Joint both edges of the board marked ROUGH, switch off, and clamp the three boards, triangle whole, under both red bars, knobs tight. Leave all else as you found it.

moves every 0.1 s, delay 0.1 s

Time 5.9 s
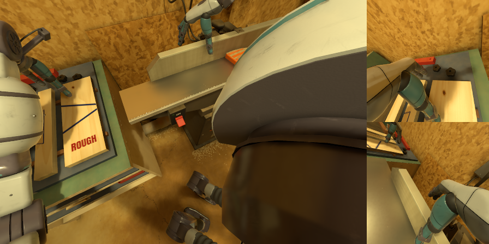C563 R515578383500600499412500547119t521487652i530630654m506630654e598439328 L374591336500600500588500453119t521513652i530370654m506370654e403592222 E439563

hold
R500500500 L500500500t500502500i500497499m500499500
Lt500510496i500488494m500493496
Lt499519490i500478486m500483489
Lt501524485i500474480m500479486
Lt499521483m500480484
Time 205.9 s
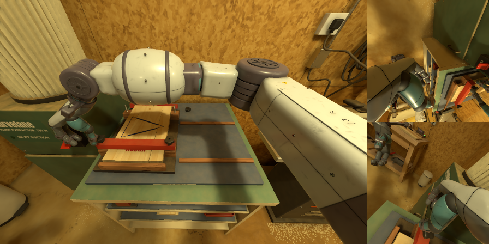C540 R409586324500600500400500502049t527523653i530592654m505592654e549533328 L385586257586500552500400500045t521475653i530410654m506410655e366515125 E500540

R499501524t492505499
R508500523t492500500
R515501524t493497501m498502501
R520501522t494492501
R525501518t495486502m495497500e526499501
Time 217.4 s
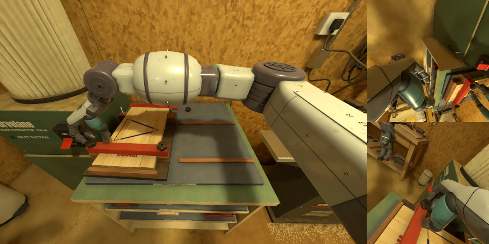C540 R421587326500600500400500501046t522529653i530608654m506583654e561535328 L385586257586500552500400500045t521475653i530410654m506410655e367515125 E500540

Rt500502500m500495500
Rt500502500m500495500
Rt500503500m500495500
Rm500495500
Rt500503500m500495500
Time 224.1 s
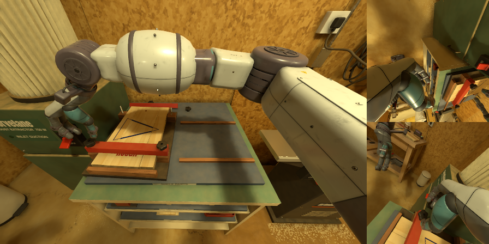C540 R416575321500600500400500504053t521525653i530604654m506592655e556527328 L385585257586500552500400500045t521475653i530410654m506410655e367514124 E500540

R495513502i500497500
R495518501i500497500
R497518500i500497500
R499517500i500497500e500506500
R500516500i500497500
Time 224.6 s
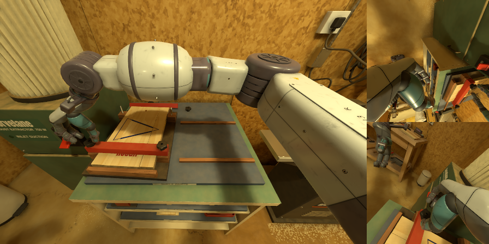C540 R415582322500600500400500504051t521525653i530600654m506592655e554531328 L385585257586500552500400500045t521475653i530410654m506410655e367514124 E500540

R500511500i500497500
Ri500497500
R500501500i500497500
Ri500497500
Ri500497500
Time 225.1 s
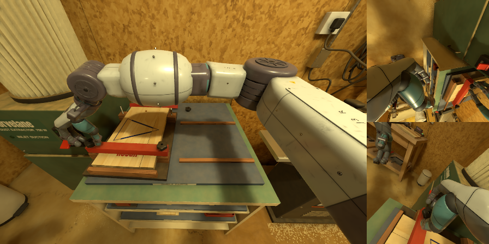C540 R414586322500600500400500504048t521525653i530595654m506592655e554533328 L385585257586500552500400500045t521475653i530410654m506410655e367514124 E500540

Rt500502500i500499500m500497500
Rt500504500i500496500m500495500
Ri500496500m500495500
Rt500504500m500495500
Rt500504500i500496500m500495500
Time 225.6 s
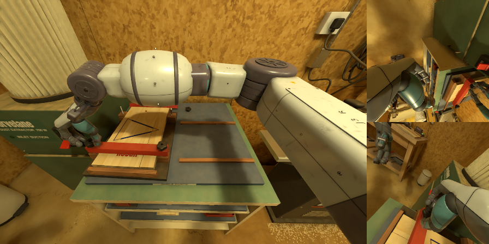C540 R414586322500600500400500504040t521528653i530590654m506587655e554533328 L385585257586500552500400500045t521475653i530410654m506410655e367514124 E500540

Ri500496500m500495500
Rt500504500m500495500
Rt500499500i500496500m500495500
Rm500500499
Ri500496501
Ri500496501
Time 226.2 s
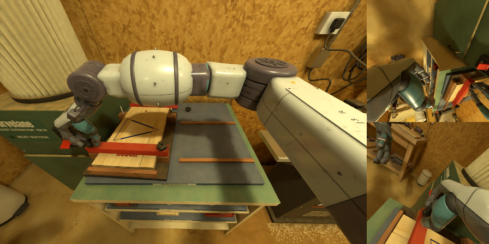C540 R414586322500600500400500504033t522529653i530584654m506581655e554533328 L385585257586500552500400500045t521475653i530410654m506410655e367514124 E500540

Ri500495500
Ri500493500m500501501
Rt500504499i500496499m499500500
Rt501514497i500491497m500497499
Rt502521495i500486495m500494498
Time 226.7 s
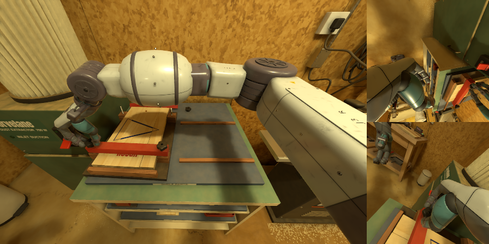C540 R414586322500600500400500504031t522530653i530580655m506583654e554533328 L385585257586500552500400500045t521475653i530410654m506410655e367514124 E500540

Rt502524494i500484495m501493498
Ri500483495
Rt502526492i499481493m500493497
Rt502529491i499479493m500491497
Rt503533489i499477491m500490496
Rt503531490i499478492m501491497
hold
Rt503532489i499477491
Rt503531490i499478492
R500499501500501500500t502524493i499482494m500493498
R499500501500513500500t502527491i499481493m500492497e500507500
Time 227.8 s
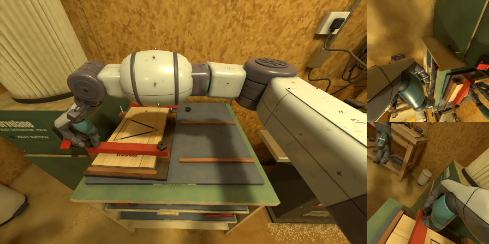C540 R414586322500600500400500505027t522533653i530579655m506581654e554533328 L385585257586500552500400500045t521475653i530410654m506410655e367514124 E500540

R499500501500528500500t502524493i500483494m500493497e497505500
R498499502500538500500t503528491i500481493m500492497
R498499503501539500500t506531490i499479492m500490496
R498499503501528501500t507533489m500489496
Rt509533489
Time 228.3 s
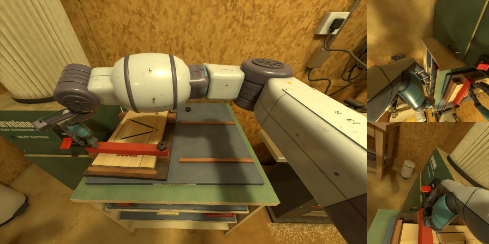C540 R414587322500600499412501547027t517533652i531577654m506582654e552533328 L385585257586500552500400500045t521475653i530410654m506410655e367514125 E500540

R500499503501504500500t511533489
hold
hold
Rt507521495i499488496m501494498
Rt501504500i500498500m500499500
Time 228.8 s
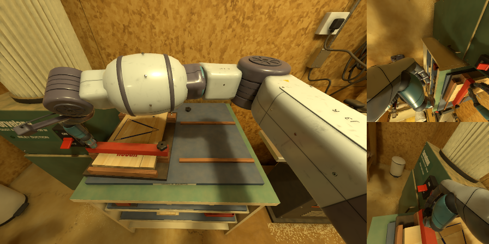C540 R414587322500600500418500557026t517532653i530576654m505581654e550532328 L385586257586500552500400500045t521475653i530410654m506410655e367514125 E500540

Rt500499500i500501500m500501500
hold
Rt500501499i500501499m500502499
Rt500501499i500501500m500502500
Rt499498499i500504500m500505500
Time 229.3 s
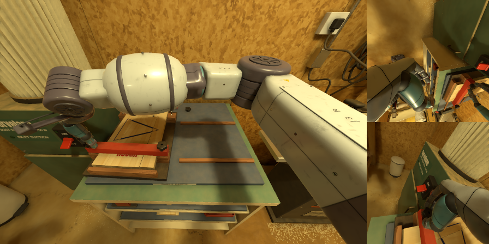C540 R414586323500600500418500557032t517528653i531579654m505583653e550532328 L385586257586500552500400500045t521475653i530410654m506410655e367514124 E500540

Rt501495500i499512500m500508501
Rt503491500i499517500m500510501
Rt504490500i499515500m500511500
Rt503493500i500509500m500509500
Rt502497501m501504500
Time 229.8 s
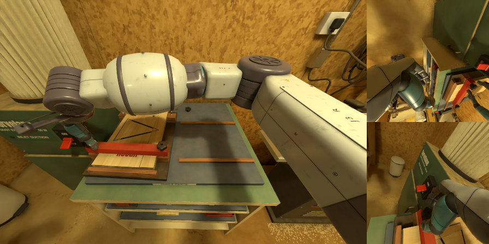C540 R414586323500600500418500557057t520519652i530596654m505595654e550532328 L385586257586500552500400500045t521475653i530410654m506410655e367514124 E500540

hold
hold
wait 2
R501495501499499499500
R503484505499496498500e500486499
R506478513498491494500e502475498
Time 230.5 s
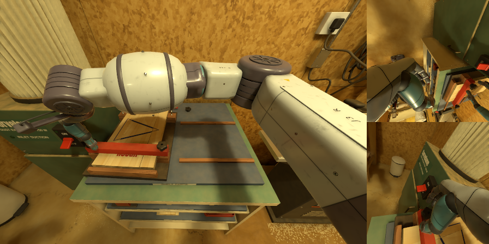C540 R414585323501600500417501556060t521518653i530598654m506598654e550531328 L385586257586500552500400500045t521475653i530410654m506410655e367514124 E500540

R512483525496482489500e501476498
R517494535494475485500
R520508543494473483500m498504500
R519521547493476483500m496506500
R514531541493482486500m495510500
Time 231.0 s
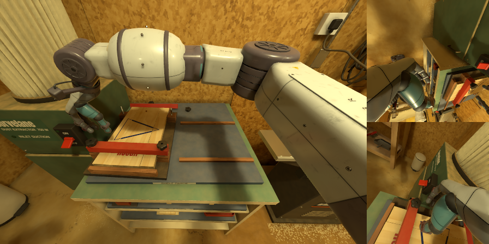C540 R422581337522598500405521522059t521517654i530598654m507595654e549525328 L384585257586500552500400500045t521475653i530410654m506410655e366514125 E500540

R509532524494487489500m499502500
R506528509498493494500e489513500
R504525502m501498500e497509500
R505518500
R507511501
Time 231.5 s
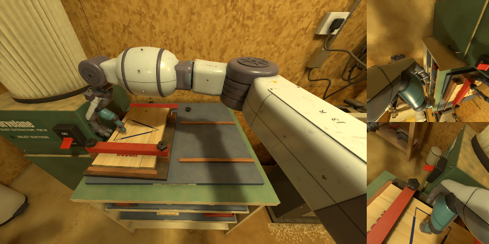C540 R426595345534594499406534504061t521517654i530598654m506599654e543533328 L385585257586500552500400500045t521475653i530410654m506410655e367514125 E500540

R509503500
R510500499
R511499499
R512501499i500496500
R513501500m500494500
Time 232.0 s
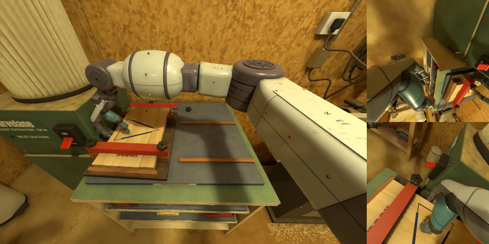C540 R430596344533594499406533505066t521517654i530604654m505604655e548534328 L385585257586500552500400500045t521475653i530410654m506410655e367514124 E500540

R514502499i500491501m500491500
R513502499499500498500i500488500m501488499
Ri500484500m501485499
Ri501481500m501482498
R507501501i501480500m501480498
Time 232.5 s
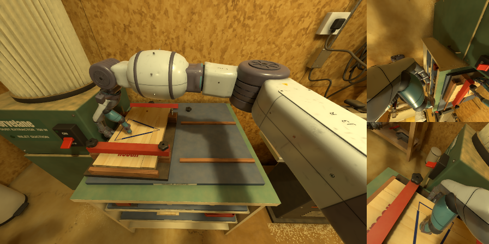C540 R432596344532595499405532505071t521517654i530608655m505608655e552534328 L385586257586500552500400500045t521475653i530410654m506410655e367514124 E500540

R504496501i500478499m501479497
R500488501i500478498m501479497
R499472501i500481497m500482496e492482499
R501461500i500486498m500486497e497475498
R502470500i500501500m500497499
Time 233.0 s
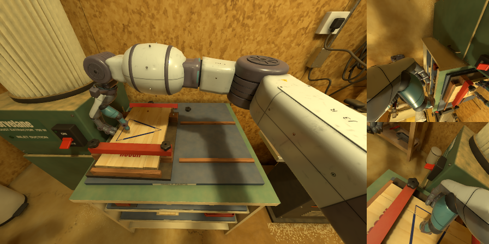C540 R431589344534594498406534504049t521517654i530586653m506588652e549531327 L385585257586500552500400500045t521475653i530410654m506410655e367514124 E500540

Ri500511502m500510502
R499501500i500513502m500513503
hold
hold
hold
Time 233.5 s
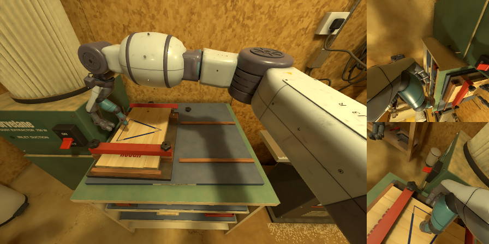C540 R432584344534594498406534505059t522518654i530597655m506597655e549527327 L385586257586500552500400500045t521475653i530410654m506410655e367514124 E500540

R502494499501500507500t500506500i500496500m500497500
R506488499501500515500i500494500m500495500
R517481496501500524500t500506500m500495500
R529479490501499527500t500508499i499495499m500497499e576527496
R544484483501499520500t500501500i500499500m500499500e578521491
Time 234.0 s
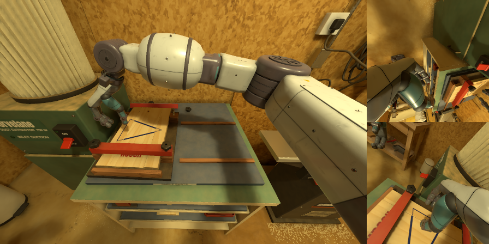C540 R434579343512599500401512505048t522524654i530592655m506593655e561532328 L385586257586500552500400500045t521475653i530410654m506410655e367514124 E500540

R553493476m500499500e567511488
R555499473e560505485
R553501474e553503484
R549500477e548503483
R546501479e542504483
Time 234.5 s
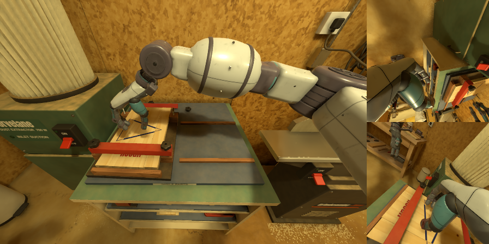C540 R459575332499600501400499504047t522525654i530591655m506592655e595537322 L385585257586500552500400500045t521475653i530410654m506410655e367514124 E500540

R543500480e542501481
R541501480e541501480
R540501481e539502479
R538501482499499499500e536501479
R531501486
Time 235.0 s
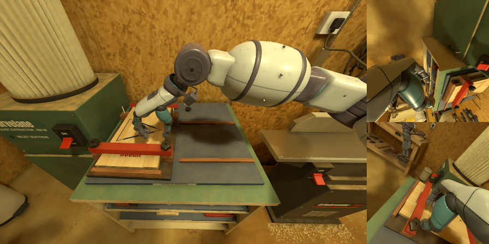C540 R480576322499600501400499504047t522525654i530591655m506592655e616538312 L385585257586500552500400500045t521475653i530410654m506410655e367514124 E500540

R521500491
R510500496
R503500499
hold
hold
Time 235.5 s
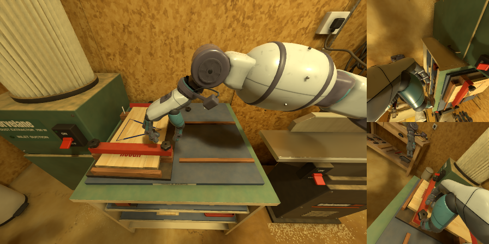C540 R487576319500600500400500503047t522525654i530591655m506592655e625539307 L385585257586500552500400500045t521475653i530410654m506410655e367514124 E500540

hold
R497507499
R494514499
R495519499
R498518500
R501517500
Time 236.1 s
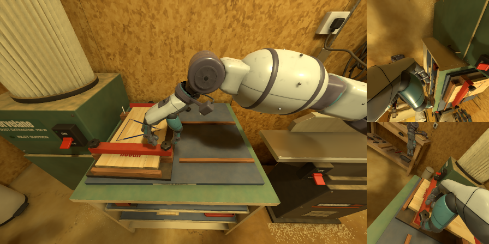C540 R486580319500600500400500503047t522525654i530591655m506592655e623541307 L385585257586500552500400500045t521475653i530410654m506410655e367514124 E500540

R501516500
R500510500
hold
hold
hold
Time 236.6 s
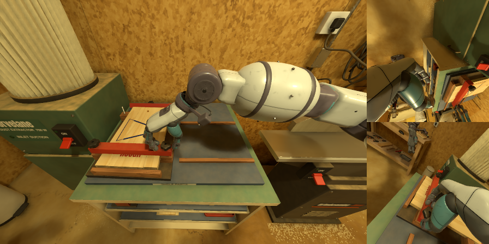C540 R486586318500600500400500503047t522525654i530591655m506592655e624545307 L385585257586500552500400500045t521475653i530410654m506410655e367514124 E500540

Rt500502500i500497500m500498500
Rt500506500i500493500m500495500
hold
Rt500505500i500493500m500495500
Rt500505500i500493500m500495500
Rt499500500i500493500m499495500
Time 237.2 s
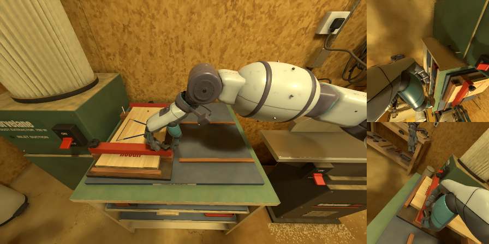C540 R486586318500600500400500503036t522530654i530584655m506587655e624545307 L385585257586500552500400500045t521475653i530410654m506410655e367514124 E500540

Rt500499500i500493500m499495500
Ri500498499m500495500
Rm500495500
Rt500509498i499493498m500498499
Rt501522495i499485496m500495498
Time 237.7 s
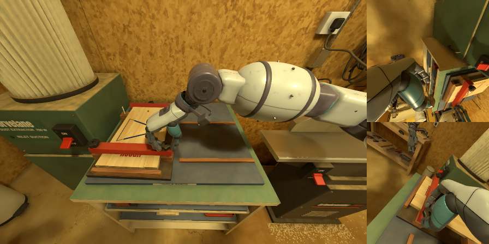C540 R486586318500600500400500503031t522529654i530579655m506580655e624545307 L385585257586500552500400500045t521475653i530410654m506410655e367514124 E500540

Rt503533490i499478493m501491496
Rt503536488i499475491m501489495
Rt503536487i499474490m501488495
Rt503535488
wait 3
R499500502500516500500e502491499
R499500502500531500500
